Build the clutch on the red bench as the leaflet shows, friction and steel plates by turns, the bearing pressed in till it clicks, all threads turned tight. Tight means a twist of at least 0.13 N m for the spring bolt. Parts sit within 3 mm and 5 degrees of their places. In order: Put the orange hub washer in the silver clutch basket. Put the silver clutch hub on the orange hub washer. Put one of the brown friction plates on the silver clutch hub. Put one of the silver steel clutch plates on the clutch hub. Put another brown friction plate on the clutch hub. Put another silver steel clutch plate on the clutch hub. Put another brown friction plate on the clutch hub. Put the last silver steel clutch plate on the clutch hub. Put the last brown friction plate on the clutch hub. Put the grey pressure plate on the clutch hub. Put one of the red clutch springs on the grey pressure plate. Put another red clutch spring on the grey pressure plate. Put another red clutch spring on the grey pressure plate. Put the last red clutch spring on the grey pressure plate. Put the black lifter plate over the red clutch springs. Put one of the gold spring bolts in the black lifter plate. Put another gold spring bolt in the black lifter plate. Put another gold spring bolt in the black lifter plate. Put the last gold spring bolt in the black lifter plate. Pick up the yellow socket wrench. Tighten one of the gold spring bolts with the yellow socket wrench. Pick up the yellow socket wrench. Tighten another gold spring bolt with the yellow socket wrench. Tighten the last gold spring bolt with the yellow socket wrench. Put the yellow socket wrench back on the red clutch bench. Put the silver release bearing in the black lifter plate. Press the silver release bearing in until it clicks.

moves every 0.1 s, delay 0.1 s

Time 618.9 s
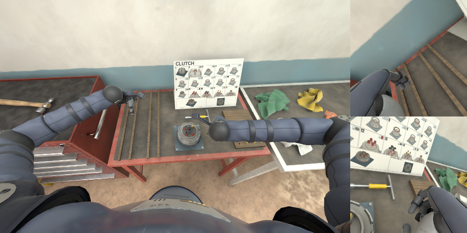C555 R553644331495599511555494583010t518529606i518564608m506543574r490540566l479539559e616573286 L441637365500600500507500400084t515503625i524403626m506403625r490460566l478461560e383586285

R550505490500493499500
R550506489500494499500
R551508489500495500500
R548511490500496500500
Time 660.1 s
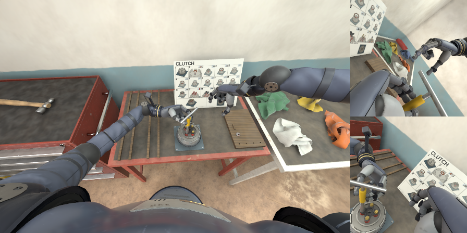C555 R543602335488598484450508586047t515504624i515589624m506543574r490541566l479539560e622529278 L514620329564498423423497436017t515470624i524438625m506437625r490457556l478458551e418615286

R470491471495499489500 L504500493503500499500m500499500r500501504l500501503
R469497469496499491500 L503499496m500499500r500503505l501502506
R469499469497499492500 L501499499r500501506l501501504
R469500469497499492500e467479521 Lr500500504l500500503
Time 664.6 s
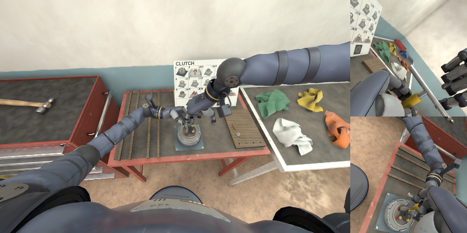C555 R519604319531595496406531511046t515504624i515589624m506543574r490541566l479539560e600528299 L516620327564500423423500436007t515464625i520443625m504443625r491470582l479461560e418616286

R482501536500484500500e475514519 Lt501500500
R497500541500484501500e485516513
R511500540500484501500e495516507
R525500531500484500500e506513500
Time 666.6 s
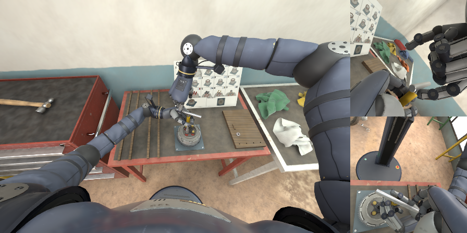C555 R513604344515595526454530417047t515504624i515591624m506543574r490541566l479539560e579541312 L516620327564500423423500436007t515465625i521442625m504443625r491470582l479461560e418616285

R533500503501484500500i500498500 Lr500499500
R530500487500483500500 Li499503500
R522500475500483500500e525497490 Li500504500
R507500467500484500500i501500500e517493492 Li500503500
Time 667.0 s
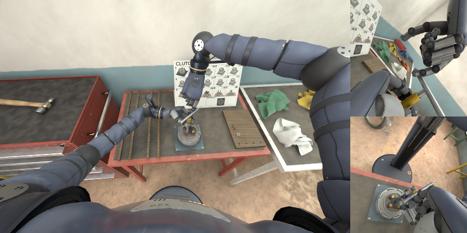C555 R525604343507595529475530408046t515504624i514589624m506543574r490541566l479539560e588541308 L516620327564500423423500436007t515465625i520443626m504443625r491469582l479461560e418616285

R493500464500484500500 Li501502499r500501500
R477500468500484499500 Lt501498499i501499499
R466500477500484499500 Lt501497499i502494500
R459500491499484500500i500501500 Lt501497498i500497500
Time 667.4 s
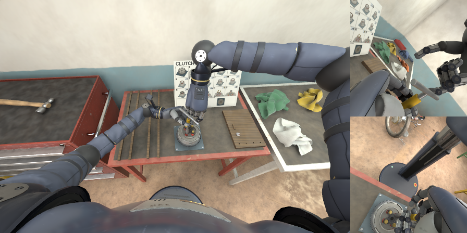C555 R520604330501595531498531405046t515504624i515588624m506543574r490541566l479539560e585540310 L516620327564500423423500436006t515465624i521445625m504443625r491470582l479461560e418616286

R459500506499484500500e457501513 Li499500500
R465500520500484500500e456501511 Lt500499500i499502500
R475500529500484500500e463502507 Lt500501501
R491500534500484501500e473503505 Lt500502501r500499500
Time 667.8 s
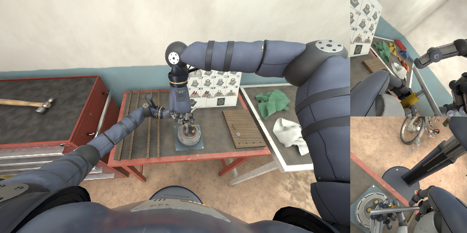C555 R503604335493595529524530408047t515504624i515590624m506543574r490541566l479539560e568541314 L516620327564500423423500436005t516463624i521443625m504443625r491470582l479461560e418616285

R506501534500484501500
R520500526501484500500
R529500515501484500500i500499500 Lr500500501
R533499499501484500500 Li500503499
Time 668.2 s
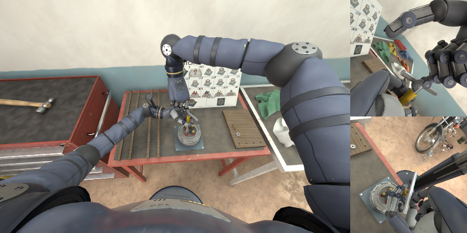C555 R507605346486595527542530415047t515504624i515589624m506543574r490541566l479539560e568542314 L516620327564500423423500436007t516464624i521442626m504443625r491469582l479461560e418616285

R531500485500484500500e532492493 Li500506498r500501501
R522500471500483500500e530492492 Li499507498
R511500463500484500500i500503500e523494493 Li499508498
R496500461500490499500 Lr500500499
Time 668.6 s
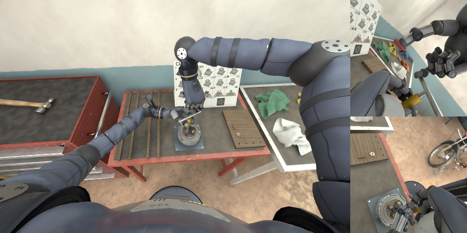C555 R518604338479595523562531428045t515504624i515586624m506543574r490541566l479539560e580539311 L516620327564500423423500436008t516466624i521444625m504443625r491470583l479461560e418616285

R483501466498496498500i500505500 Lt500496500i500505499
R475506479489499490500i499506500 Lt500491499i500502499
R475511492480503482500 Lt501483497i501498500
R484509501481520486500 Lt503477494i501494500
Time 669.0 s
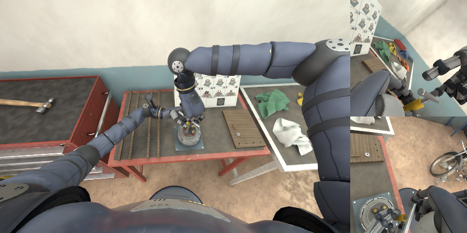C555 R512606327488598513569518430047t515504624i517590625m506543574r490541566l479539560e567542315 L515620327564500423423500436012t514472626i521447624m504443625r491470582l479461560e417616286

R496506506489539493500i497501499e491512502 Lt504472491i501491501
R507502507495548498500i496499499e517506498 Lt504473489i500496501
R511500505499550500500i496499499e531505496 Lt502484492i500501501
R510499502500550501500i496498500e541506493 Lt500498497r500499501
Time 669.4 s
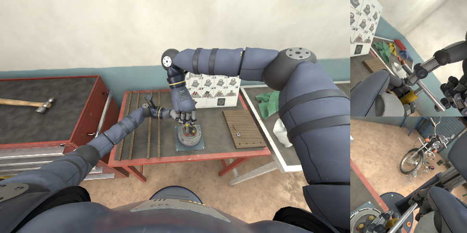C555 R512608328500600500523500403048t515504624i515592624m506543574r490541566l479539560e570545314 L515620327564500424424500436000t518449620i522439626m504443625r491470581l479461560e418616285

R509500501500549500500i500498500e545501489 Lt497515504i499508498r500498502
R506501501500549500500t501500500e545499486 Lt495530507i498514496r500498503
R504500501500549500500i502499500e545498483 Lt496525507
R504501501500550500500t509496500e542497482 Lt500507502r500501500
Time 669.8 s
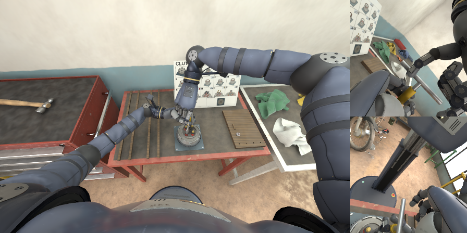C555 R514608328500600500454500411043t505508623i514590624m506543574r490541566l479539560e588545309 L517619326564500423423500436013t514468624i521437627m504443625r491468584l479461560e419616286

R504501501499547500500t512494500e538494481 Lt502494500r500501499
R504502500499530500500t514491500 Lt502491499i500512497r500501498
Rt514489500 Lm500502500
R502502500t515488500
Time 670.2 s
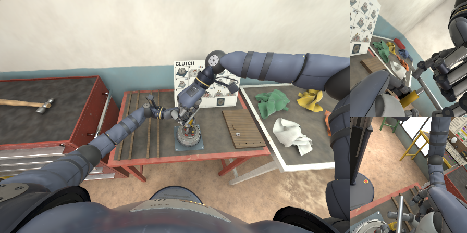C555 R514608329500600499415499447041t509510622i515590624m506543574r490541566l479539560e597544304 L517620326564500423423500436010t515466625i521440627m504442626r491469582l479461560e418616286

R502502500500501500500t516488500 Lm499504499
Rt516488499 Lm500505498
Rt515488499 Lm500505496
Rt512490499 Lt500499500m501506495
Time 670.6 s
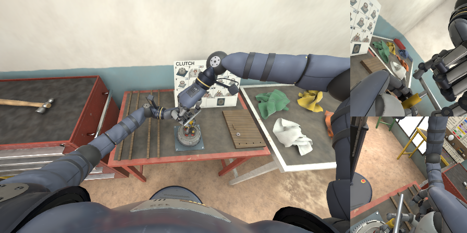C555 R514608328499600499415499447046t517505623i515590624m506543574r490541566l479539560e598544304 L517620326564500423423500436009t515466625i521441627m503442626r491469582l479461560e419616285

Rt510490499 Lt500498499
Lt501496499m501506495
R503501500500507499500t508494499 Lt501494498m501506496
R503501500500522499500t507495499 Lt501493498
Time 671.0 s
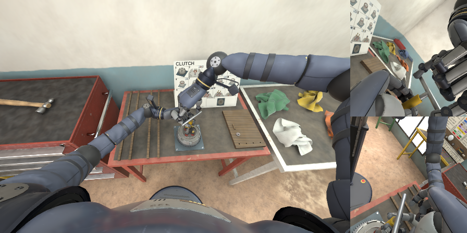C555 R514608328499600499415499448049t518502623i515590624m506543574r490541566l479539560e599544303 L517620326564499423423500436008t515466625i521442626m504443624r491469582l479461560e419616285

R503500499500528499500e519487486 Lt501492498m501507497
R502500498500518500500t507496499
Rt507497499 Lt500497499m499501501
Lt500495499i499509497m498501502
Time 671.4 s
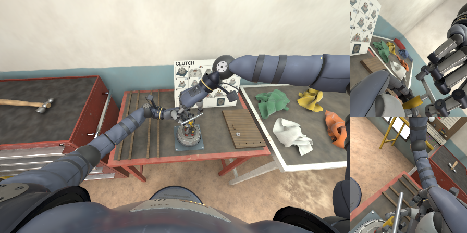C555 R514608329499600500404499473049t516502623i515590624m506543574r490541566l479539560e603541300 L516620326564500423423500436009t515467625i521443626m505443625r491469582l479461560e418616285

R502501499500501499500t507498499 Lt500492498i499510496m498501501
Rt506498499 Lt501488497i499511496m498502500
Rt506498499 Lt501485496m500502498
R501500499500507499500t506498500 Lt502482495m501502497
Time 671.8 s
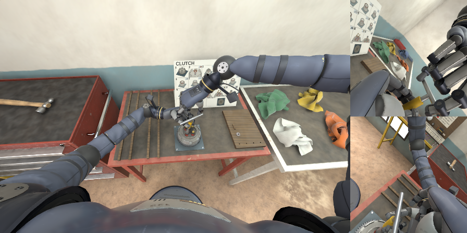C555 R514608329499600499403499474048t516504623i515590624m506543574r490541566l479539560e603541300 L516620326564500423423500436010t515468625i519444626m502443627r491469582l479461560e418616285

R501500499500522499500t507499500
R501500498500528499500t507499500e509477489
R501500497500518500500t509499500
Rt512500500 Lt500494498m502501501
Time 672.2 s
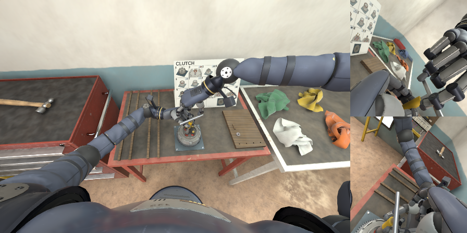C555 R514608329500600500400500501047t511504622i515590624m506543574r490541566l479539560e606535297 L516620326564500423423500436010t514468625i519444626m503442625r491469582l479461560e418616285

R501501498 Lt501491497m502502501
Rt513500500 Lt501487496m502503501
Rt512499499 Lt503480494m500501500
R500501498500505499500 Lt503474491m499499499
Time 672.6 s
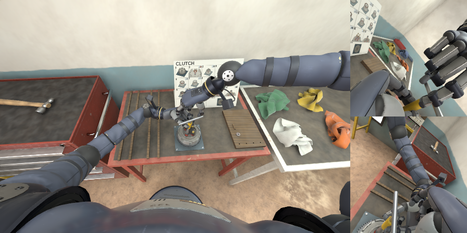C555 R515608329499600500400499503046t514505623i515590624m506543574r490541566l479539560e606535297 L516620326564500423423500436011t514472626i519446625m505444626r491469582l479461560e418616285

R500501498500516499500t511500499 Lt504469488m498498498
R500501498500525499500t510501500e490460494
R500500497500523500500t510501500
Lt499492499m501502501
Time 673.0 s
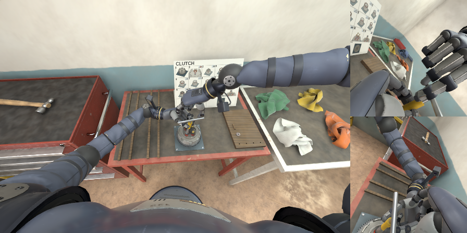C555 R515608329500600500404500527045t514506622i515590624m506543574r490541566l479539560e603523295 L516620325564500423423500436011t515469625i519444626m503442625r491469582l479461560e418616285

Lt500489498m501504501
Rt512499500 Lt501484497m502505501
R502501498500501499500t510499500 Lt503475494m500501500
R501500499t504499500 Lt503482494m500499499
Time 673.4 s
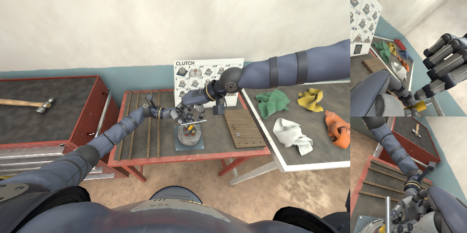C555 R515608328499600499405499532044t522507622i515590624m506543574r490541566l479539560e602521295 L516620327564500423423500436000t514463624i519452623m505445626r491469582l479461560e418616285

R500500499t502499500 Lt503485494m499498499
Lt501496498
Rt500498500 Lt500503500
R501501500500503500500t499498500e493489500 Lt500505501m500499500
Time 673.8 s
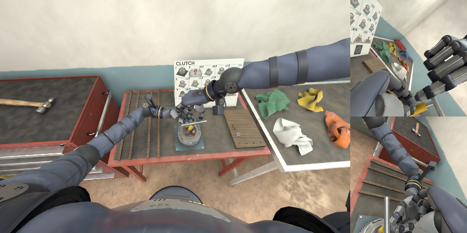C555 R515608328500600500405500533044t523507622i515590624m506543574r490541566l479539560e602521295 L516619327564500423423500436000t514459623i519450624m504444625r491469582l479461560e418616286

R500500500500508500500t498498500e481472499
R500499499501512500500t496499500e472463497 Lt500503501
R500499499500513500500t496499500e473467496 Lt500503500
R500500498499513500500t496499500e489487498 Lt501503500
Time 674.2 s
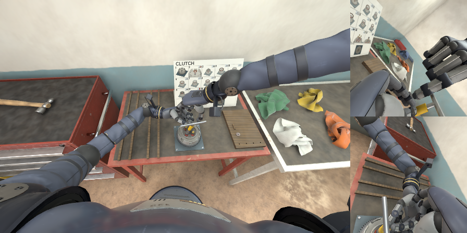C555 R515608329500600500410500544045t518507622i515590624m506543574r490541566l479539560e593509294 L516620327564500423423500436002t514465625i519453623m504443625r491469582l479461560e418616285

R501500499500513500500 Lt501501500
R502500500500512500500 Lt502498500
R502499501500507500500 Lt502496500
Lt503494500
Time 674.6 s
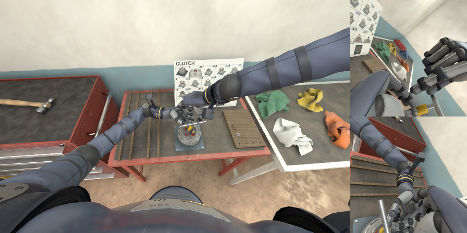C555 R515608328500600499419500558044t513507622i515590624m506543574r490541566l479539560e596512294 L516620327564500423423500436004t514467625i519454622m504443625r491469582l479461560e418616285

R498499499t503498500 Lt503492499
Lt503491498
hold
R501500499500508500500t502498500 Lt499498499
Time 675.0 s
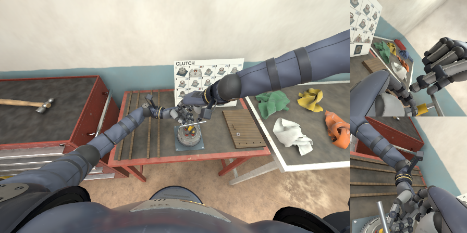C555 R515608329500600500419500559044t514507622i515590624m506543574r490541566l479539560e596513294 L516620327564500423423500436001t516464625i519453623m504443625r491469582l479461560e418616285

R501500498500523500500 Lt499499498
R500500499500528500500 Lt499499498
R500499500501518501500 Lt500498497
Lt500497498
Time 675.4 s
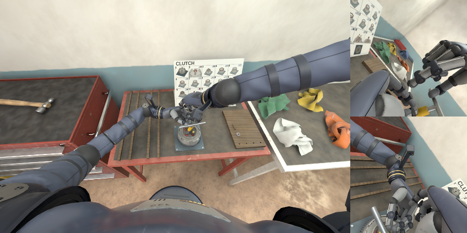C555 R515608329500600500438500579042t512509622i515590624m506543574r490541566l479539560e599520296 L516620327564500423423500436002t515466624i519454622m504443625r491469582l479461560e418616285

R500500498500501500500t504496500 Lt500496499
Rt504495500 Lt499498501
hold
R500500498500508500500 Lt499498501
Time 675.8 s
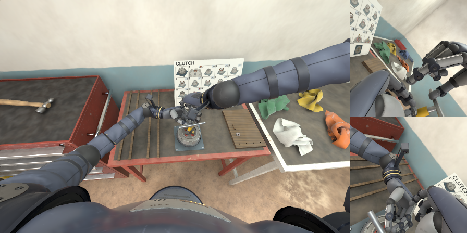C555 R515608329500600500440500580043t513508622i515590624m506543574r490541566l479539560e600521296 L516620327564500423423500436002t514465624i519454622m504443625r491469582l479461560e418616285

R500500497499523499500e489503509 Lt500498501
R500499497500528500500 Lt500497501
R499499497500517500500t504494500 Lt501496500
R500500497t504493500 Lt501496498
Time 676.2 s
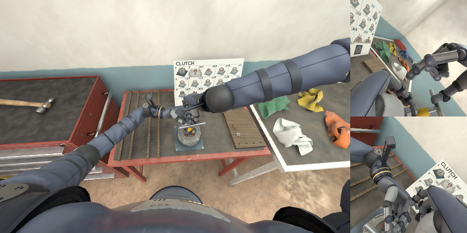C555 R515608329500600500466500594041t514510622i515590624m506543574r490541566l479539560e596522299 L516620327564500423423500436001t515464626i519453623m504443625r491469582l479461560e418616285

Rt503492500 Lt501496497
Rt503492500 Lt501497496
Lt500499498
R499501497500508500500 Lt499500500
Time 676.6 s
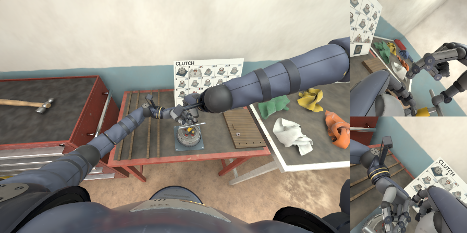C555 R515608329500600500466500594042t516509623i515590624m506543574r490541566l479539560e595522299 L516620327564500423423500436001t515465623i519453623m504443625r491469582l479461560e418616285

R500501497500523500500t501491499e480499510
R500501497500528500500 Lt499499501
R499501497500517499500
Lt500498500
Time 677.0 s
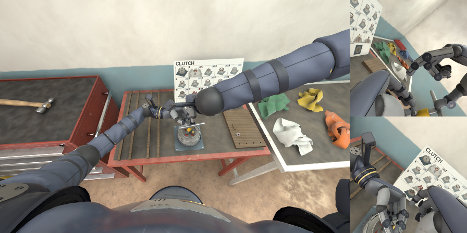C555 R515608329500600500494500600043t515508622i515590624m506543574r490541566l479539560e589522303 L516620327564499423423500436002t514465624i519454622m504443625r491469582l479461560e418616285

Lt500499500
Rt502494500
R500501498500508500500
R500501498500523500500 Lt501498499
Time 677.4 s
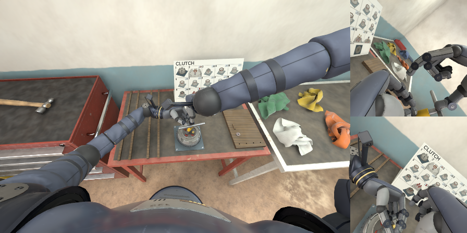C555 R515608329500600499499501600044t516508622i515590624m506543574r490541566l479539560e587522304 L516620327564500423423500436002t514465625i519453622m504443625r491469582l479461560e418616285

R499501498500528500500t501495499
R499501498500517499500 Lt502497499
Lt501499500
Lt500499500
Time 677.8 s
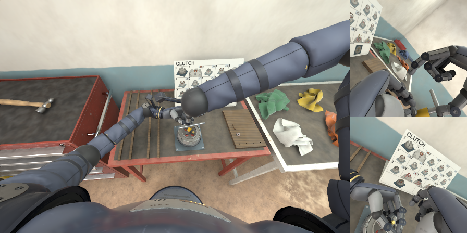C555 R515608329500600499524501597045t517506621i515590624m506543574r490541566l479539560e581523307 L516620327564500423423500436001t514465624i519453623m504443625r491469582l479461560e418616285

Rt499496500 Lt499500500
hold
Rt498496499 Lt500499500
R500500499501508500500e492498502 Lt501499500
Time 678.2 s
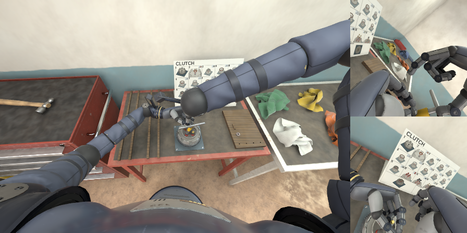C555 R515608329500600499524501597045t517506621i515590624m506543574r490541566l479539560e581523307 L516620327564500423423500436002t514465624i519453623m504443625r491469582l479461560e418616285

R500500499500523500500 Lt500499500
R500500499500528500500t499497500 Lt500499500
R499500499500517500500t499498500 Lt501499500
Rt500500502
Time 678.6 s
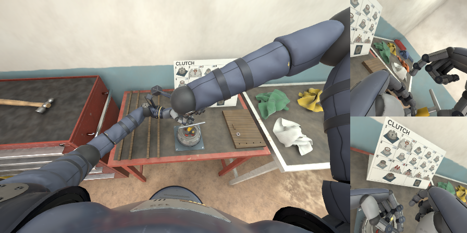C555 R515608328500600499552501586049t515502620i515590624m506543574r490541566l479539560e574525309 L516619327564500423423500436001t514464624i519453623m504443625r491469582l479461560e419616285

Rt500501502 Lt502500500
Rt501502502 Lt502501501
hold
R500500500500501500500 Lt502502501
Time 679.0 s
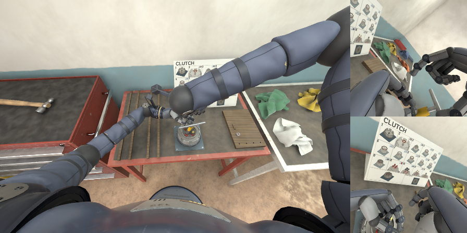C555 R515608328500600499552501585047t515504623i515590624m506543574r490541566l479539560e574525309 L516620327564500423423500436001t515464625i519453623m504443625r491469582l479461560e418616285

R500500500500515500500e488500503 Lt502502500
R500499499500529500500
R499499499500523499500 Lt502502499
R499500499500509499500 Lt503502499
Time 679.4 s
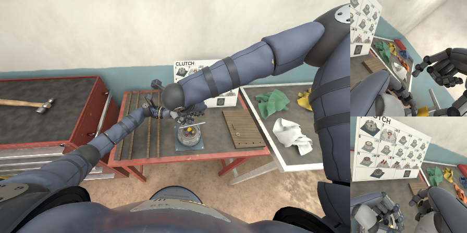C555 R515608328500600499574501568047t515504623i515590624m506543574r490541566l479539560e568526311 L516620327564500423423500436002t516465624i519453623m504443625r491469582l479461560e418616285

hold
R502500499 Lt501499500
Lt498497501
Lt497495501
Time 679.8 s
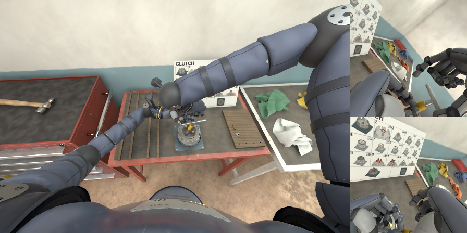C555 R515609328500600499574500567047t515504623i515590624m506543574r490541566l479539560e568526311 L516620327564500423423500436003t517467624i519454622m504443625r491469582l479461560e418616285

hold
Lt498498499
R500500500500503500500
R500500500500517500500
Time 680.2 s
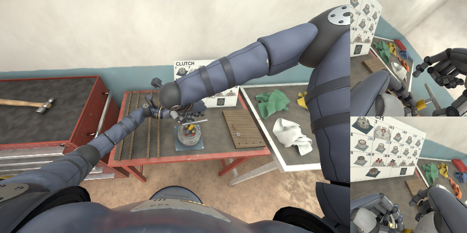C555 R515609328500600499575500566047t515504623i515590624m506543574r490541566l479539560e568527311 L516620327564500423423500436002t514465625i519453623m504443625r491469582l479461560e418616285

R500500500500529500500
R499500500500522500500
hold
hold
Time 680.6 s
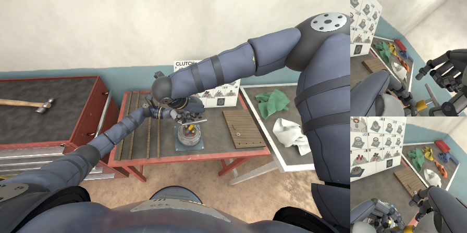C555 R515609328500600499591500542047t515504623i515590624m506543574r490541566l479539560e564529312 L516620327564500423423500436002t514465624i519453623m504443625r491469582l479461560e418616285

R501500499500500500500
R501500500
hold
hold
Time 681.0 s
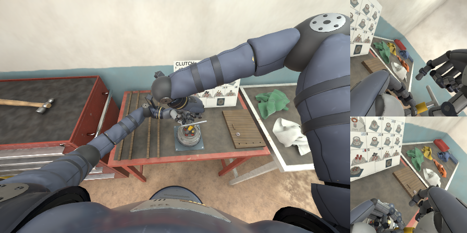C555 R515609328500600499591500542047t515504623i515590624m506543574r490541566l479539560e564530312 L516620327564500423423500436002t514465624i519453623m504443625r491469582l479461560e418616285

R500500500500516500500
R500499500500530500500e487501501
R500500500500523500500
R499499500500509500500
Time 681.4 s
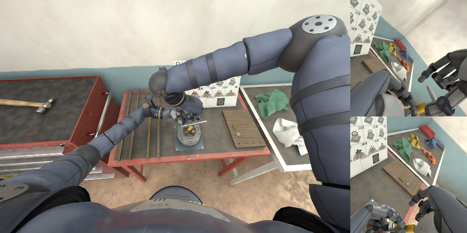C555 R515608328500600500599500514047t515504623i515590624m506543574r490541566l479539560e561530312 L516620327564500423423500436002t514465624i519453623m504443625r491469582l479461560e418616285

R500500499
hold
hold
hold
